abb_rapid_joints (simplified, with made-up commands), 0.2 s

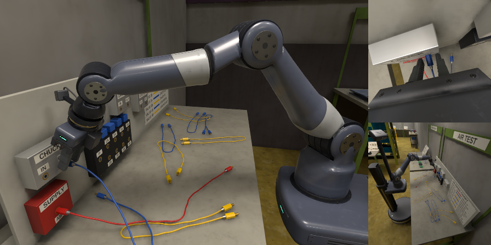R joints -25 53 44 -15 57 29, 719 252 177, 49 -1 -87, 1 -100 1, 30. Torso joints 505. Base. Camera 343 639 458, 21 -91 -37, -97 -22 0
MoveAbsJ [-24.7,53.2,43.6,-14.6,57.0,29.4], v10, fine, tool0;
g_MoveTo 30.1;
Set_torso [505.0];
Set_base [0.0,0.0,0.0];

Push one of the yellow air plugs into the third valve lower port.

MoveAbsJ [-24.4,51.7,42.9,-12.4,60.1,26.5], v100, fine, tool0;
g_MoveTo 31.9;
